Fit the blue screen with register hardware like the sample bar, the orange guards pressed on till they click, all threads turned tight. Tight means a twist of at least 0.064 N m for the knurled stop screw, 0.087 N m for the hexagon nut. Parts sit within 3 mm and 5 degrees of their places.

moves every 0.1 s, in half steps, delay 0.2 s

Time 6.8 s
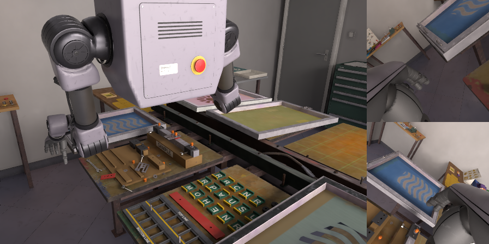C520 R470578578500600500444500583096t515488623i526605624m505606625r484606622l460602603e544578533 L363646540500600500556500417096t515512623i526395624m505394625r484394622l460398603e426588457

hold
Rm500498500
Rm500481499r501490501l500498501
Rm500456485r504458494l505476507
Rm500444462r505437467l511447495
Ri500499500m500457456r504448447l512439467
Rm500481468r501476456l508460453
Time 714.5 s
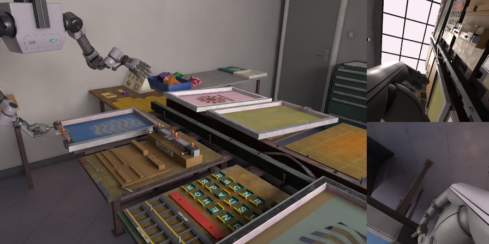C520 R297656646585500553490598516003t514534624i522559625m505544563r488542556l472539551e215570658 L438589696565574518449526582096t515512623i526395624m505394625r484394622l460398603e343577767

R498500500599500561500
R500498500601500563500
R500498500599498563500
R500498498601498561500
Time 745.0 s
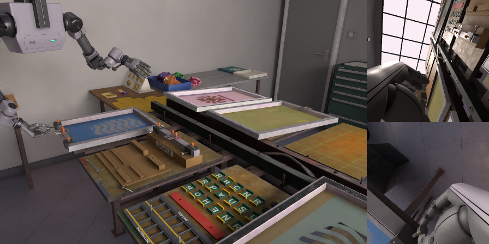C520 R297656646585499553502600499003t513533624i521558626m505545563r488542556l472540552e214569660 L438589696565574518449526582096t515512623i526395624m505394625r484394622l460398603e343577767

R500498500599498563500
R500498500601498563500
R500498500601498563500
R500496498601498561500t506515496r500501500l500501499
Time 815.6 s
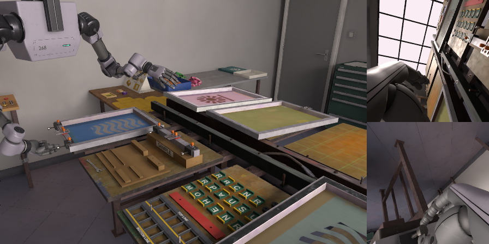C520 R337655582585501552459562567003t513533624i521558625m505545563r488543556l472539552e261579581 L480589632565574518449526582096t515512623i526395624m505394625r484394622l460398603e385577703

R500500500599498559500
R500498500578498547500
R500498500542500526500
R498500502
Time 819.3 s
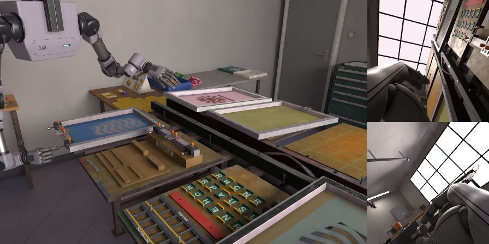C520 R338657580584500554551466421011t515528624i522564626m505544574r489540566l473538560e278590571 L480589633565574518449526582096t515512623i526395624m505394625r484394622l460398603e385577703

Rt500504500i499494500
R500500500506500503500t501502499i500496499
R500500500510500505500t501507498i499491497m500500498r500500498l500500498
R500502502530500519500t502513496i499487494m500500497r500500497
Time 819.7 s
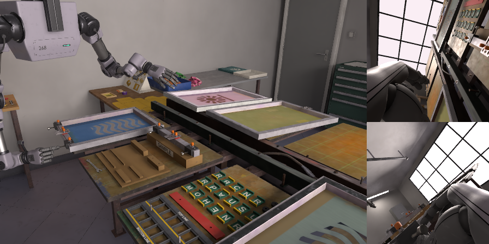C520 R338657580584500554551467420005t515532624i522560626m505544574r489540566l473538560e277589572 L480589633565574518449526582096t515512623i526395624m505394625r484394622l460398603e385577703

R498502504557498537500t502514495i499487494m500500497l500500497
R498502504576500549500t502515496i499486495m500500497r500500497
R498502504576500549500m500500497r500500497l500500498
R498500504570500547500i499485495m500500497l500500498
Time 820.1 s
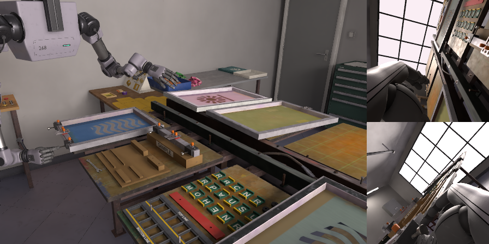C520 R338657581584499555554491417003t514533624i521559625m505544572r489540564l473538557e269585577 L480589632565574518449526582096t515512623i526395624m505394625r484394622l460398603e385577704

R498500504564500544500m500500497r500500497l500500498
R498500504557500539500
R500500504553502535500t504513496m500500497r500501497l500501498
R500500504551502533500
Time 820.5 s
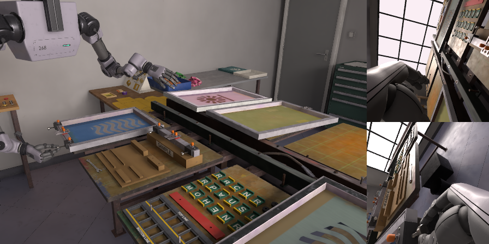C520 R338657581584499555548549427003t513534624i521559626m505544568r489540560l473538555e256573586 L480589632565574518449526582096t515512623i526395624m505394625r484394622l460398603e385577704

R500500504555500535500m500500497r500501498l500501498
R500500504561500538500
R500500504564500542500
R500500504574500547500m500501498r500501499l500501499
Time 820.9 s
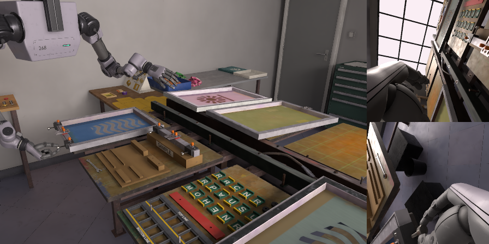C520 R338657581584499554532582452003t514533624i521559626m505544565r488541557l473539553e253568592 L480589632565574518449526582096t515512623i526395624m505394625r484394622l460398603e385577703

R500498504583500554500
R500498502593498559500
R500498502597498561500
R500498502597498561500
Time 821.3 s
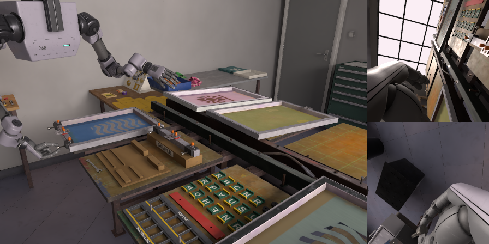C520 R337656582585499553501600500003t514533624i521558626m505545563r488542556l472540552e255569594 L480589632565574518449526582096t515512623i526395624m505394625r484394622l460398603e385577703

R500498502599498561500
R500498500597498561500
R500498500597498561500
R502498500597498561500t506515496i499488495r500501500l500501499
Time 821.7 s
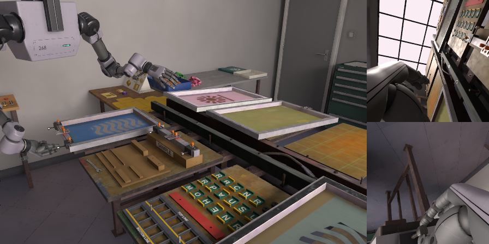C520 R337656582585500552463570561004t513532624i521557625m505545562r488542556l472540551e261579581 L480589632565574518449526582096t515512623i526395624m505394625r484394622l460398603e385577703

R502498498597498559500
R502498498578498547500
R502498498542500524500
R500500500
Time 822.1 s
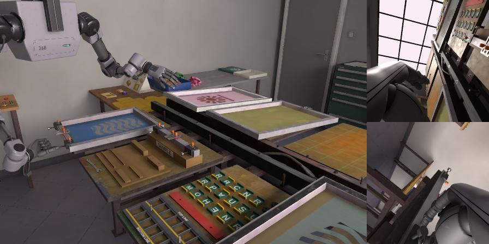C520 R338655581585501553447496585004t512532624i521557625m505545562r488543556l472540551e273588567 L480589632565574518449526582096t515512623i526395624m505394625r484394622l460398603e385577703

hold
R500500502500500498500
R500500502498500498500t503508498i499493498
R500502500496500498500t499500500i500499500
